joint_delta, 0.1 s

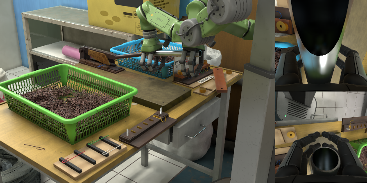R joints -58 -29 57 84 153 132 87, 192 146 120, -24 28 -93, -29 90 34, 3, tips 19 -10 147, 18 10 147, -18 10 146, -18 -9 146. L joints 3 -40 79 60 55 -136 -20, 383 191 79, -12 -8 -99, -35 93 -3, 19, tips 18 17 131, 18 -17 131, -18 -17 131, -18 17 131. Torso joints 734. Base. Camera -819 983 621, 79 -46 -41, -51 -86 -1

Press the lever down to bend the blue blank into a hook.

R494505470502521458522501t500500500i500500500m500500500r500500500 L501507473509481528479491t500495500i500506500m500505500r500495500 T499 B500500500
